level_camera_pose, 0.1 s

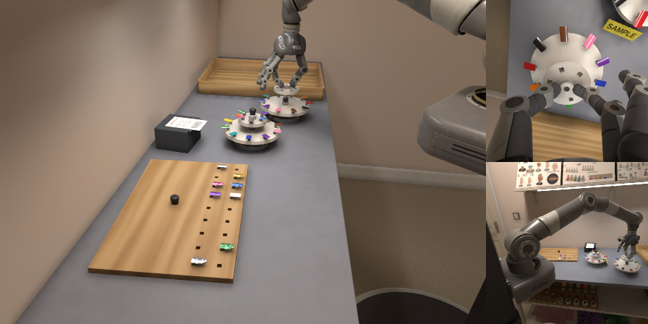R 169 441 1354, 0 100 0, -99 0 -13, 19, tips 0 -23 175, 30 94 176, 0 20 178, -30 95 176. Base. Camera 580, 1 50 87, 100 -2 0
R542610589500600500401500487019t500500500i500500500m500500500r500500500 B500500500

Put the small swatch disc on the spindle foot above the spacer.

R542613589500600500401500487005t500506498m500491497
